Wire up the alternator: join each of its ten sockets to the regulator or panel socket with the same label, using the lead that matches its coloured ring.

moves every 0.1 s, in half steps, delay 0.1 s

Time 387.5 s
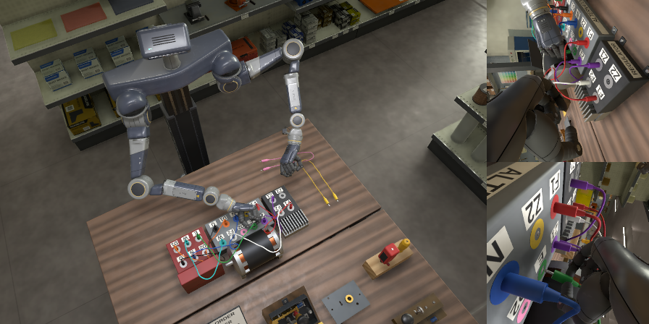C557 R490877401543550425588496547001t517535606i519557608m506545563r490543556l478542551e369839432 L535857454542571444580500560014t517474606i517432607m506457574r490460566l478461560e533775561

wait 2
R498498502498500502500
R500498500499500504500
R500502500498498502500
R498508500
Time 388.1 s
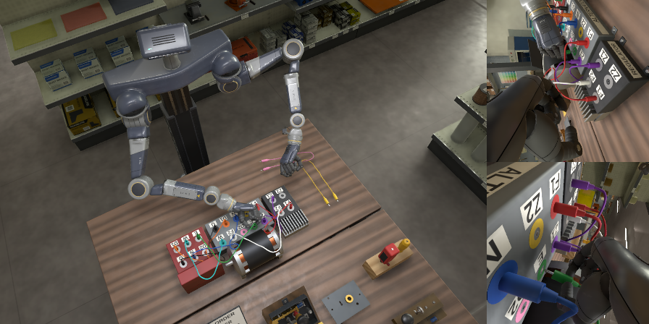C557 R490877401542550425588498548001t517535606i519557608m506545563r490543556l478542551e370838431 L535857454542571444580500560014t517474606i517432607m506457574r490460566l478461560e533775561

R496510501
R496510501
R496508503
R496506503
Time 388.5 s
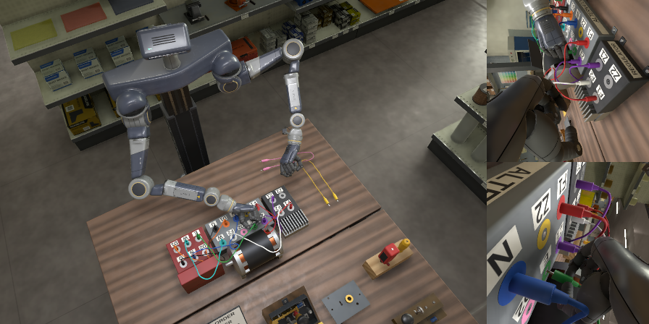C557 R490878401543550425588498548001t517535606i519557608m506545563r490543556l478542551e370839432 L535857454542571444580500560014t517474606i517432607m506457574r490460566l478461560e533775561

hold
hold
hold
hold
R495504505
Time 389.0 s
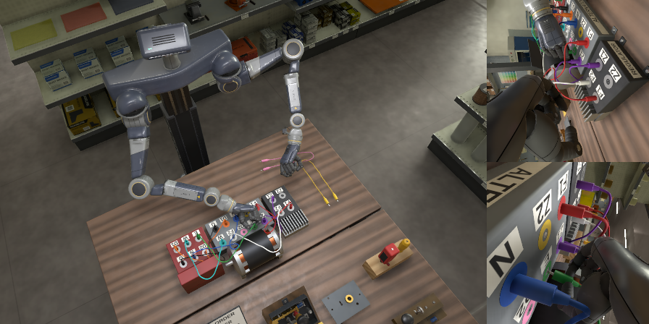C557 R490878401543550425588498548001t517535606i519557608m506545563r490543556l478542551e370839432 L535857454542571444580500560014t517474606i517432607m506457574r490460566l478461560e533775561

R493504509
R491502511
R491502511
R493504509500500502500
